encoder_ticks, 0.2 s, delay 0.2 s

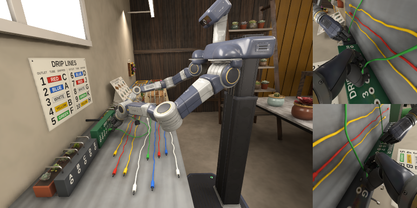R joints 43 64 -86 63 91 -41 -101, 659 -203 36, 67 -12 -74, -1 99 -17, 0, tips 20 35 106, 20 54 107, 6 44 67, -9 40 59, -21 40 53. L joints 20 63 -83 62 66 -36 -67, 656 19 35, 66 10 -74, 0 99 14, 0, tips 21 -36 105, 20 -53 107, 7 -44 66, -9 -41 58, -21 -40 53. Torso joints 561. Base. Camera 347 846 458, 3 -95 -30, -100 -2 -4
2538,2780,1072,2761,3078,1582,902,0,20,35,106,20,54,107,6,44,67,-9,40,59,-21,40,53,2280,2761,1099,2754,2800,1643,1282,0,21,-36,105,20,-53,107,7,-44,66,-9,-41,58,-21,-40,53,561,0,0,2048

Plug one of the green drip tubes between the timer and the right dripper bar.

2546,2776,1069,2774,3067,1589,910,0,19,47,101,21,43,101,6,44,63,-10,41,56,-21,41,52,2287,2759,1099,2763,2782,1645,1296,0,19,-47,100,22,-42,101,7,-44,64,-10,-41,57,-21,-40,52,561,1,0,2048
